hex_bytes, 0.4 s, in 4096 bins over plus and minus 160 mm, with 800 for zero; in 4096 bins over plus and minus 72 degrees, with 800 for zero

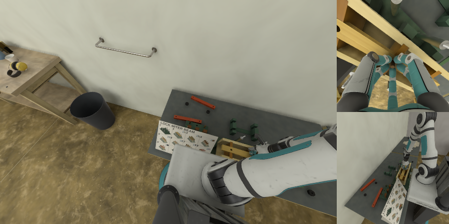R 550 769 126, 0 100 0, 82 0 -58, 20, tips 0 -18 145, 16 -5 145, 11 14 145, -11 14 145, -16 -5 146. Base. Camera 950, 0 86 51, 100 0 0

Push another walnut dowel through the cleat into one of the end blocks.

8027C071C80D7F4800D7580080D80880080080080580780C800800800800800800800800800
